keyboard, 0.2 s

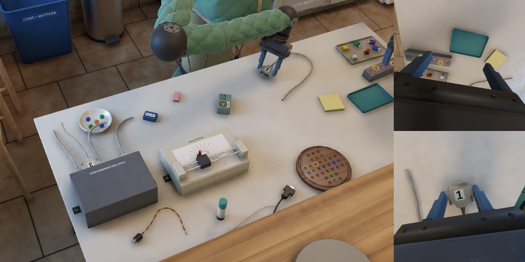R 332 1247 1408, -19 94 -28, -82 0 57, 54. L 753 1083 1313, 0 100 0, -89 0 -46, 110. Camera 1283, 4 75 66, 100 -5 0

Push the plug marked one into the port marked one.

R> r48 q1 x10
